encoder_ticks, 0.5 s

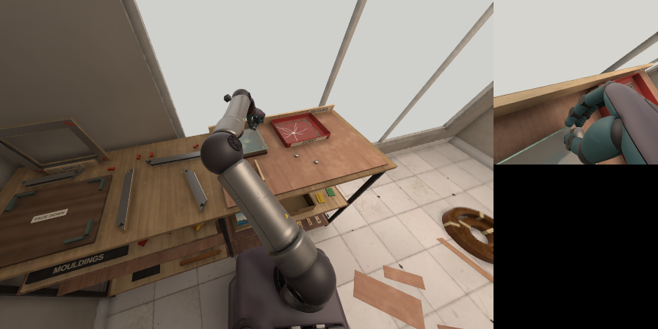R joints -41 58 -58 62 24 50 39, 728 82 67, 0 -1 -100, 78 -62 0, 10, tips 15 35 123, 23 56 124, 7 65 125, -10 41 56, -22 42 51. Torso joints 588. Base. Camera 20 151 609, 64 -3 -77, -5 -100 0
1586,2709,1387,2757,2319,2619,2497,10,15,35,123,23,56,124,7,65,125,-10,41,56,-22,42,51,588,0,0,2048

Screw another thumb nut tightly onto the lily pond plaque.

1594,2624,1415,2819,2320,2574,2358,33,14,22,125,23,70,126,6,71,126,-10,41,64,-21,40,55,589,0,0,2048
